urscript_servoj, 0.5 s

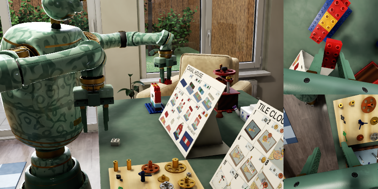R joints 109 70 -89 121 -123 118 72, 421 -319 210, -2 0 -100, 86 50 -1, 48. L joints 67 86 -53 111 126 -114 27, 409 460 166, -1 0 -100, 58 81 0, 30. Torso joints 254. Base. Camera 869 -1111 560, -34 90 -27, 94 34 -4
servoj([1.8996, 1.2237, -1.5616, 2.1184, -2.1449, 2.0562, 1.2512]) # right
rq_move(143) # right
servoj([1.1640, 1.5056, -0.9316, 1.9433, 2.2056, -1.9891, 0.4626]) # left
rq_move(184) # left
set_torso([0.254])
set_base([0.000, 0.000, 0.0000])

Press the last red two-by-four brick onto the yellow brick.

servoj([1.1242, 1.7097, -0.9733, 2.0756, 2.1891, -1.8178, -0.0073]) # left
rq_move(255) # left
set_base([0.000, 0.000, 0.0001])
